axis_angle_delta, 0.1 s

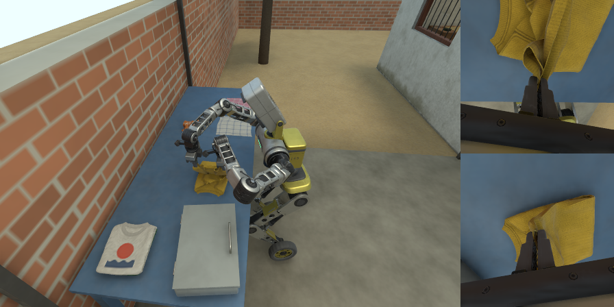R 472 47 142, -3 -11 -99, -26 -96 11, 4. L 319 91 142, -6 -20 -98, -26 -94 21, 3. Base. Camera 376 1002 1013, -8 -76 -65, -99 11 -1

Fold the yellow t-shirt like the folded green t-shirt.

right position: 0.4 1.4 -1.9; rotation: -0.71 0.00 -0.71 0.7; gripper: 0.0
left position: 0.4 1.5 -1.9; rotation: -1.00 0.00 0.00 1.0; gripper: 0.0
base: 0.0 0.0 0.0
